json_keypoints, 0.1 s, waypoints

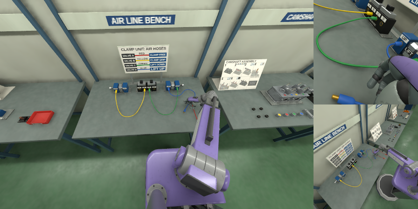R 538 -142 55, -18 18 -97, 71 70 0, 14, tips 17 25 104, 17 71 105, 6 36 87, -8 32 78, -18 32 70. Base. Camera 27 167 855, 57 -3 -82, -5 -100 0
{"arm": {"points": [559.3, -163.6, 171.1, 525.8, -153.8, 55.1, 549.8, -130.1, 55.0], "thumb": [17.4, 24.6, 103.7], "index": [17.2, 70.7, 105.5], "middle": [6.1, 35.9, 86.8], "ring": [-8.4, 31.6, 78.4], "little": [-18.3, 31.9, 70.2]}, "base": [0.0, 0.0, 0.000]}

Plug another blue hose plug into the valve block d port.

{"arm": {"points": [555.4, -167.0, 155.5, 518.6, -159.2, 40.4, 539.7, -134.1, 40.0], "thumb": [17.3, 24.4, 104.3], "index": [17.2, 70.4, 104.8], "middle": [5.8, 35.6, 86.6], "ring": [-8.3, 30.9, 77.4], "little": [-18.1, 32.2, 69.9]}, "base": [0.3, 0.4, 0.000]}
